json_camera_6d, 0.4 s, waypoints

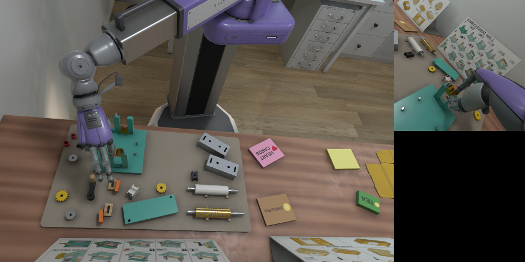R -239 50 719, -9 59 81, 37 77 -52, 54, tips 27 39 122, 21 66 123, 4 150 97, -18 141 93, -17 29 64. Base. Camera 766, 18 -57 -81
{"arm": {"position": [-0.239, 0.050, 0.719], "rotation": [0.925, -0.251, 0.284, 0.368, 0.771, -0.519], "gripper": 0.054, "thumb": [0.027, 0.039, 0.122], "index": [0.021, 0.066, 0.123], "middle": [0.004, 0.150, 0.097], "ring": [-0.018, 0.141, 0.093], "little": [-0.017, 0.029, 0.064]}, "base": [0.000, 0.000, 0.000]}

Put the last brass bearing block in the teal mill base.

{"arm": {"position": [-0.240, 0.052, 0.723], "rotation": [0.925, -0.247, 0.289, 0.367, 0.774, -0.516], "gripper": 0.039, "thumb": [0.027, 0.058, 0.114], "index": [0.020, 0.044, 0.117], "middle": [0.004, 0.150, 0.098], "ring": [-0.017, 0.141, 0.093], "little": [-0.017, 0.029, 0.064]}, "base": [0.000, 0.000, 0.000]}
